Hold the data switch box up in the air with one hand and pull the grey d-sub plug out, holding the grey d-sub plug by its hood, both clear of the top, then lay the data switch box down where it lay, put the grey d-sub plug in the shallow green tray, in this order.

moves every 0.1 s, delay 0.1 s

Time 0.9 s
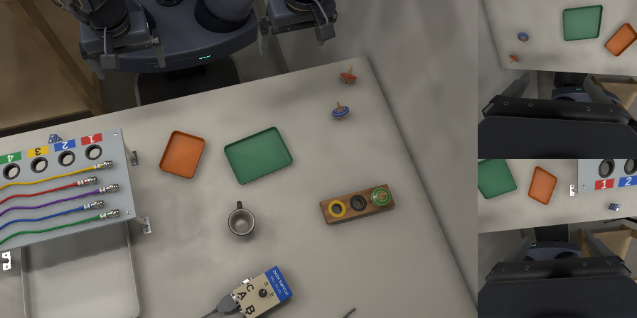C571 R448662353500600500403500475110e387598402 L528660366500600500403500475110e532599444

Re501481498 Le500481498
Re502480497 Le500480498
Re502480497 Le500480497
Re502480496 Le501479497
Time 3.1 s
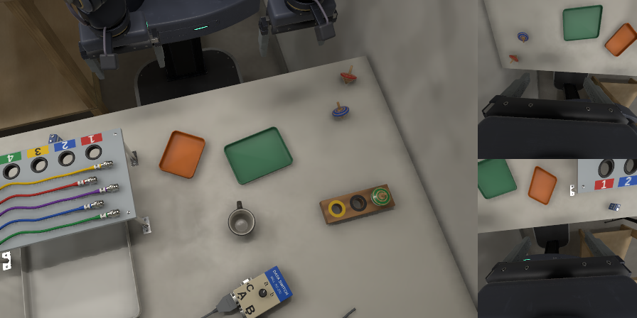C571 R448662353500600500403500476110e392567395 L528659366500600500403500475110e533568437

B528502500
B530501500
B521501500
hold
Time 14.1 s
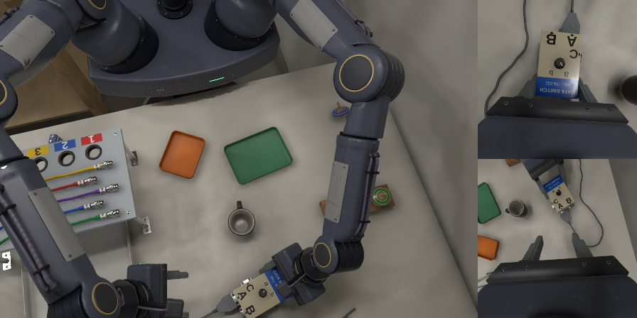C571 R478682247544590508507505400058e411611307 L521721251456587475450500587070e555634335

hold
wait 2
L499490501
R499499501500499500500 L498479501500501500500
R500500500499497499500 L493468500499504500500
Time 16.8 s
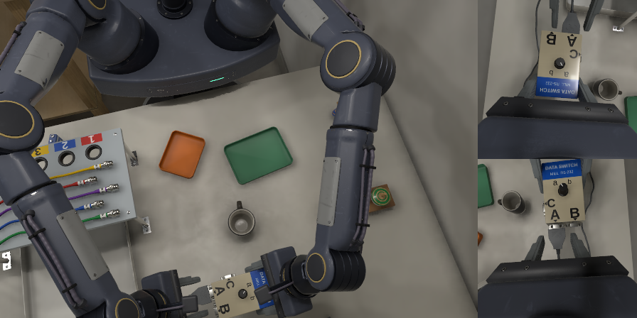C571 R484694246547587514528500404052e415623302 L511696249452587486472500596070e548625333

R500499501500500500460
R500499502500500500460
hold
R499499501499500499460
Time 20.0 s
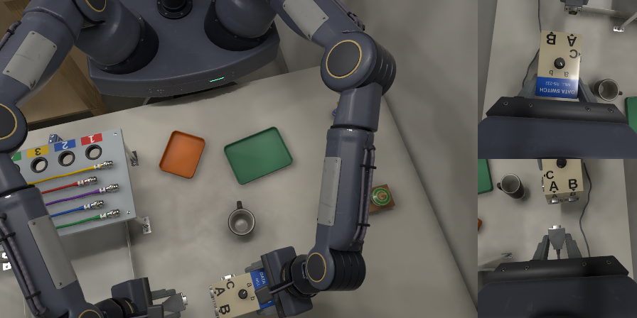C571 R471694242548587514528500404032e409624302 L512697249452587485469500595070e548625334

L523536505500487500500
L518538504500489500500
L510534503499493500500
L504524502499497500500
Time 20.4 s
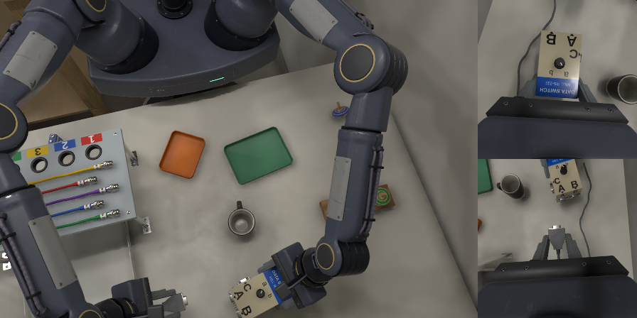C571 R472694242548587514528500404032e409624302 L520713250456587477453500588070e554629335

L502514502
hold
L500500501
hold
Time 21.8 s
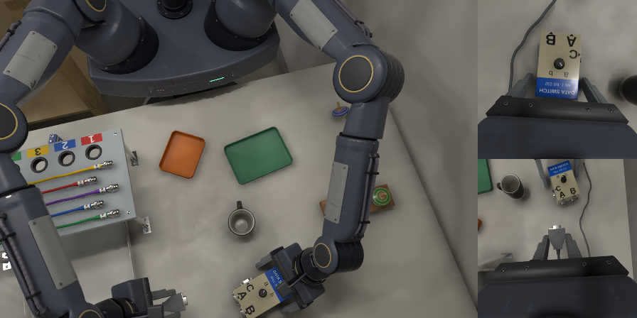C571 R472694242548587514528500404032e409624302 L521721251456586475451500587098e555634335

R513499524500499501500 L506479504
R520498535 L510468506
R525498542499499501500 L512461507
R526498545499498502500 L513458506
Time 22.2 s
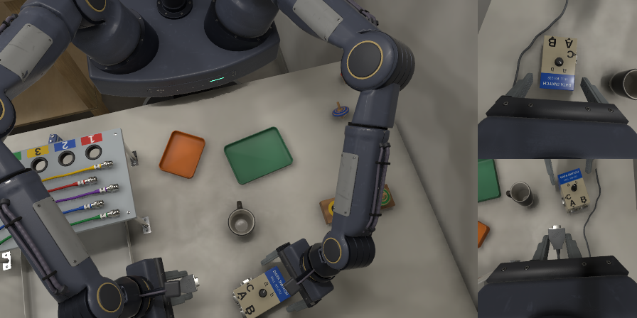C571 R480694256546588514529500404032e407615306 L525709253456586475451500587098e558625339

R526498546 L514460504
R526498544500498501500e506485507 L512468503
R527498545500498501500e509486506 L509475502
R527498546500498502500e514485507 L504486502
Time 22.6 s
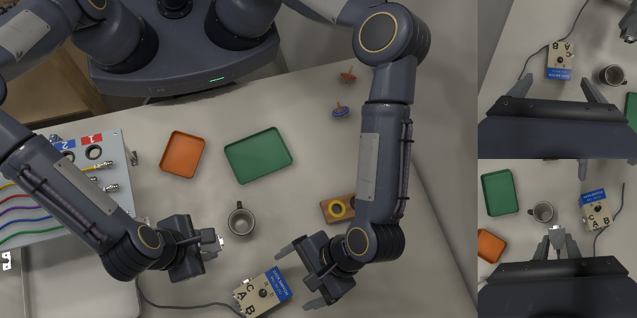C571 R490693273544589514532500405032e408608309 L530695254456586475451500587098e559618342

R526499546499498502500 L501495501
R526500546
R525501546500499501500
R524504545500498502500
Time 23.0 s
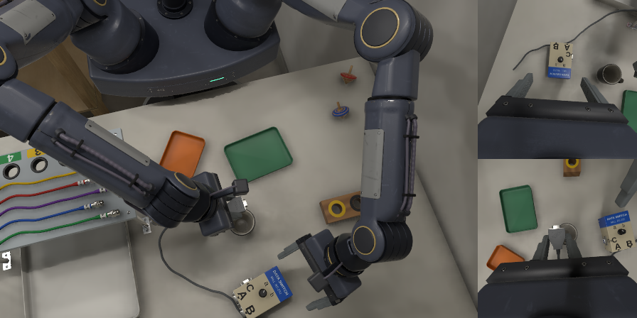C571 R501694293542590514533499406032e415601313 L531693254456586475451500587098e560617343

R523508546499498502500
R521513546499498501500
R518517544500499501500
R515522543500499502500
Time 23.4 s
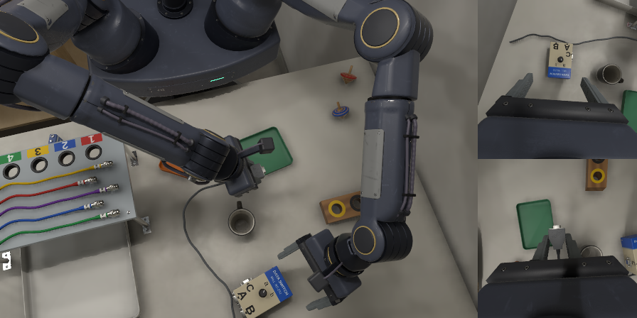C571 R511699313539591515536500407032e427596316 L531693254456586475451500587098e560617343

R512525539
R508524533500499501500
R504518523
R501510513499499500500
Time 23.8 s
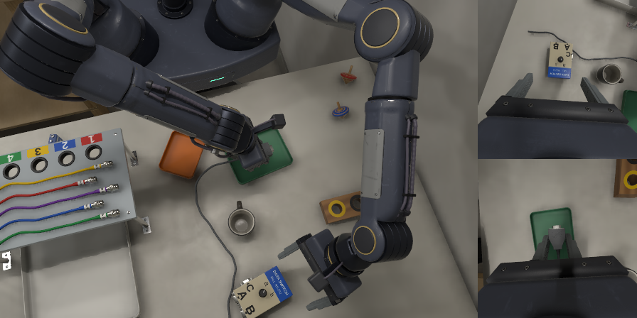C571 R516709328537592515537500407032e441597319 L531693254456586475451500587098e560617343

hold
hold
hold
hold
hold
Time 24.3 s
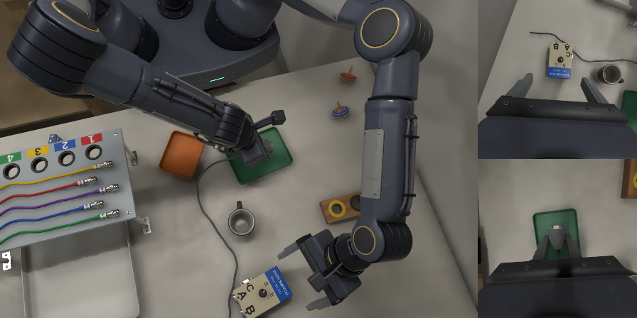C571 R516711330537592515538500407032e444597321 L531693254456586475451500587098e560617343

R499499500
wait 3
R500507500
R500515500
R499519501
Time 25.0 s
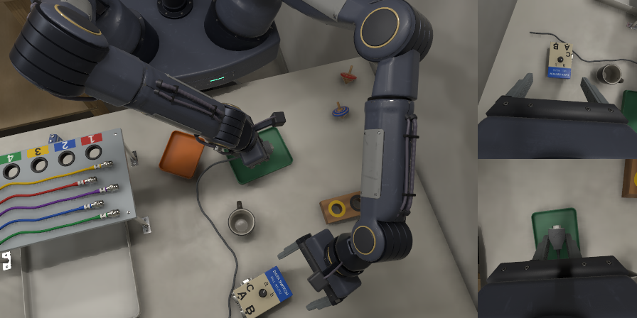C571 R517713330537592515538500407032e445598320 L531693254456586475451500587098e560617343

R499517501
R499513501
R499508501
R499504501
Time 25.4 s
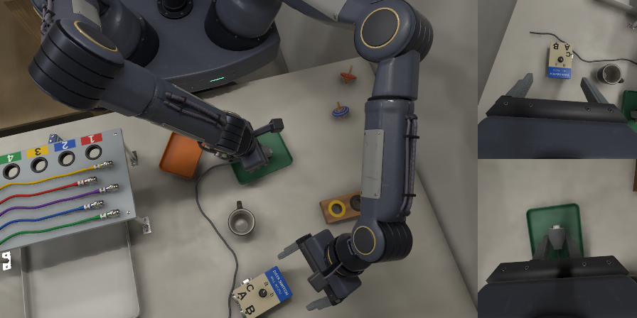C571 R517720330537592515538500407032e448603318 L531693254456586475451500587098e560617343

hold
hold
R499500501500500500520
hold
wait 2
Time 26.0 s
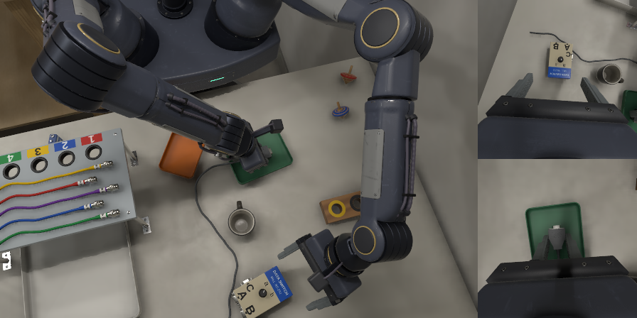C571 R517721330537592515538500407034e449603318 L531693254456586475451500587098e560617343

hold
hold
R499497500
R497487499
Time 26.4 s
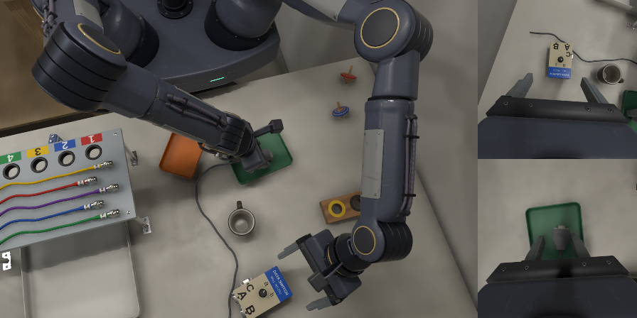C571 R516721330537592515538500407052e449604318 L531693254456586475451500587098e560617343

R494475499
R491464498 L498499501
R489456497
R487451496
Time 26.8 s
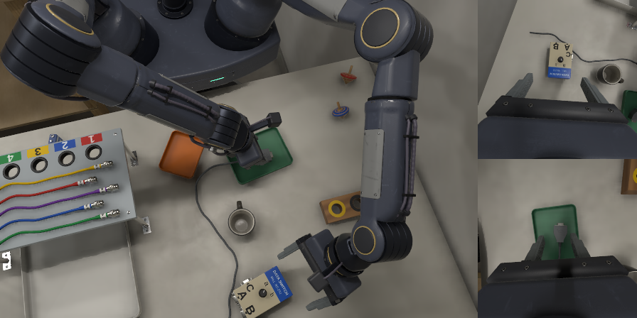C571 R514708329537592515538500407052e442597320 L531693254456586475451500587098e560617343

R486453496
R488461496
R492471498
R496485500
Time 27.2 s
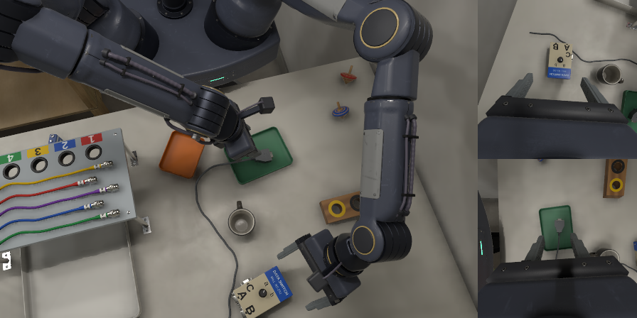C571 R509690327537592515538499407052e428587325 L531693254456586475451500587098e560617343

R498495500
hold
hold
hold
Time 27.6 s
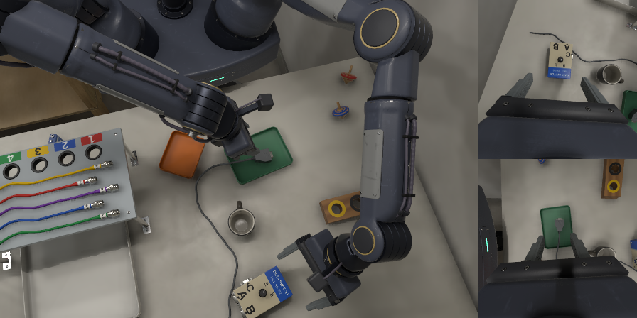C571 R508688326537592515538500407052e425585326 L531693254456586475451500587098e560617343

hold
hold
hold
hold
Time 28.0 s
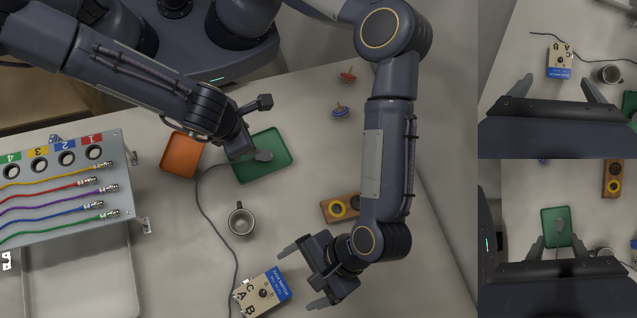C571 R508688326537592515538500407052e425585326 L531693254456586475451500587098e560617343

hold
hold
hold
hold
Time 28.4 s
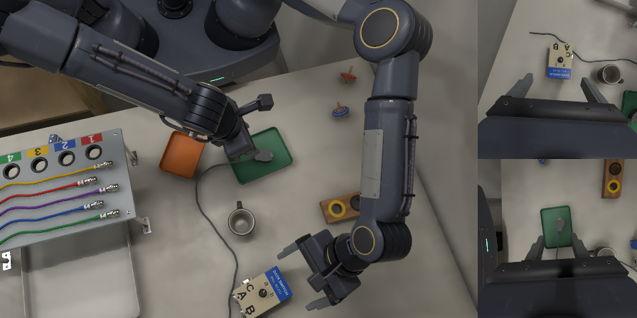C571 R508688326537592515538500407052e425585326 L531693254456586475451500587098e560617343

done
